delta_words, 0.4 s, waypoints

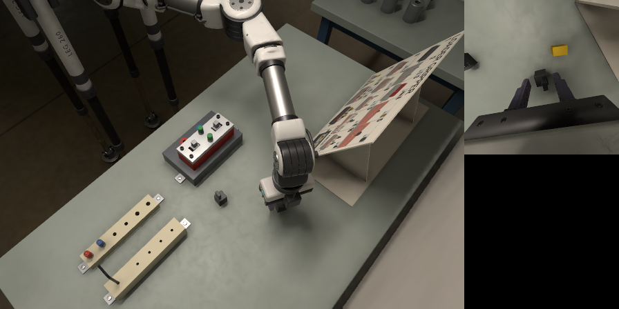R 108 786 320, 1 100 1, 95 -1 31, 46. Base. Camera 823, -1 87 50, 100 2 0

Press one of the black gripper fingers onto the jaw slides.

R left 1 down 15 tipaway 0
